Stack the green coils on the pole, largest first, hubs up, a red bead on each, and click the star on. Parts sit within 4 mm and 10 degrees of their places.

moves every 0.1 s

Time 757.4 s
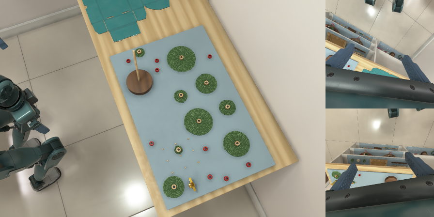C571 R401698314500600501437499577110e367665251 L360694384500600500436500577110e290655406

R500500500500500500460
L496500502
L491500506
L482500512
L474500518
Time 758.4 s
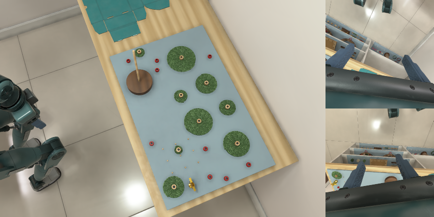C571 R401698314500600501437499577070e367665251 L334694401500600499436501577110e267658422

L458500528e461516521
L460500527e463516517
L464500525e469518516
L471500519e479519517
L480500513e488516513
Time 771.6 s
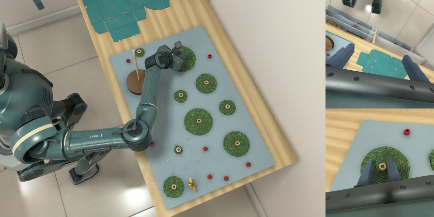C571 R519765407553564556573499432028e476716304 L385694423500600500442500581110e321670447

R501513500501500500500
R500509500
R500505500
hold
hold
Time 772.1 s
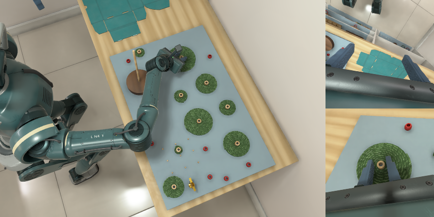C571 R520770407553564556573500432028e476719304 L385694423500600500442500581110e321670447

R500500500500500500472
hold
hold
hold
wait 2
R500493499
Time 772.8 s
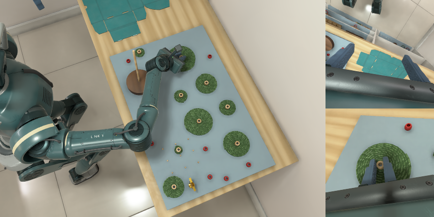C571 R519770407553564556573500432017e476719304 L385694423500600500442500581110e321670447

R501483499e499488497
R502468495e498479493
R502457491e498478489
R502450486500502500500e497477485
R500448483500503500500
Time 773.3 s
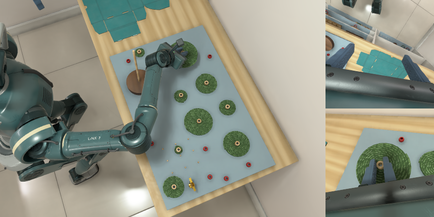C571 R520753403553564556572500431017e475710300 L385694422500600500442500581110e321670447

R496448481499504500500
R492449481499506500500
R487450483500509500500
R482451485500511500500e491473494
R478452485500512500500e489471498
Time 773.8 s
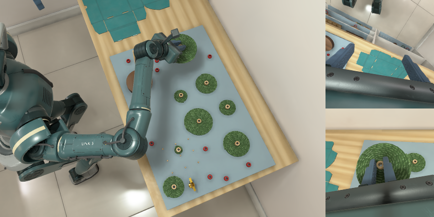C571 R515726394560564549563500422017e472698293 L385694423500600499442500581110e321670447

R474454486500513500500e488472501
R470457487500514500500e488473505
R467459487500514500500e486472507
R463464485499514500500e485472507
R459470484499515500500e484473507
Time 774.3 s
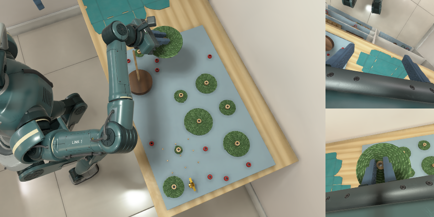C571 R498704386570564533542500409017e465683295 L385694423500600499442500581110e321670447

R454478482500515500500e484475507
R452488481500513501500e484479505
R457497482500511501500
R465504486500508500500
R479509491500504500500
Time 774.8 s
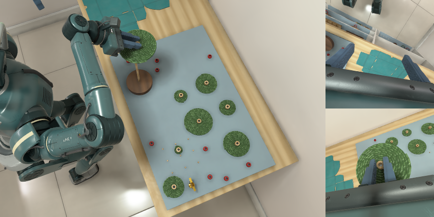C571 R476698377575564517522501402017e458673297 L385694423500600499442500581110e321670447

R491512496499502501500
R498511499
R500510501
R500508501
R500507500
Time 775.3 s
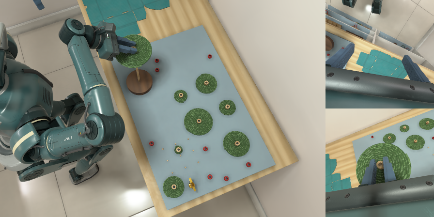C571 R473704376575564515520500402017e459674298 L385694423500600500442500581110e321670447

hold
hold
hold
R500508500
R500518500
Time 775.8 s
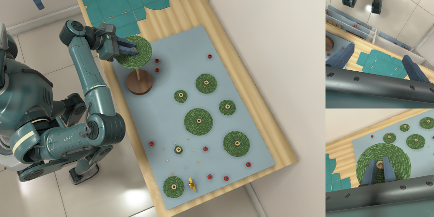C571 R473706376575564515520500402017e459675298 L385694423500600500442500581110e321670447

R500533500
R500544500e509512504
R500553500e511515507
R500555500e512517510
R499556500e513520512
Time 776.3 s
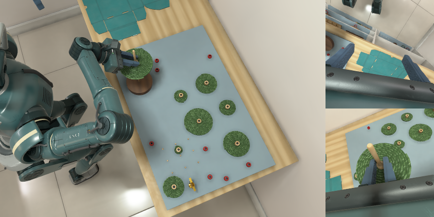C571 R474729376575564515520500402017e464682301 L385694423500600500442500581110e321670447

R499556500e512521514
R499556500e512523515
R500553500e510524516
R499545500e508521515
R499535500501500501500e506517510
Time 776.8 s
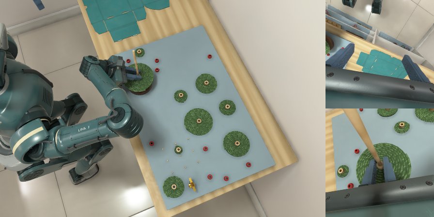C571 R474756376576564515520500402017e470693309 L385694423500600499442500581110e321670447

R499523500
R499515500
R499507500
R500504500499500500517
hold
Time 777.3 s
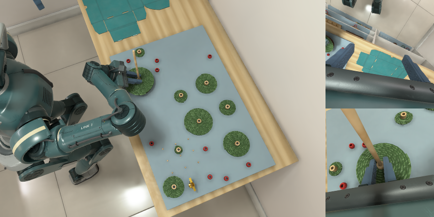C571 R474764376575564515520500402021e471698312 L385694423500600500442500581110e321670447

R500500500
hold
hold
hold
R494497499
R487495498
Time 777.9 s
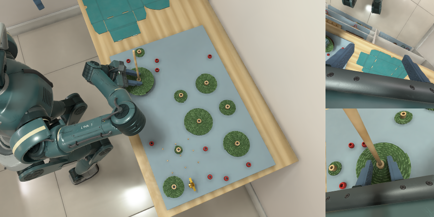C571 R473764376575564515520500402034e471697312 L385694423500600500442500581110e321670447

R481494503
R480494512
R481495528e490498533
R483497541e485499542
R487501549
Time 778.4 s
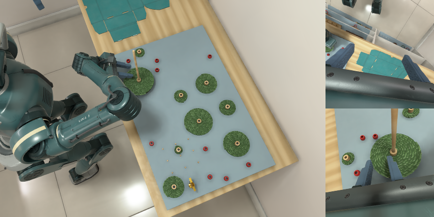C571 R463761386576564515520500402034e466696326 L385694422500600500442500581110e321670447

R492505548
R496506537
R498505525
R499503512
hold
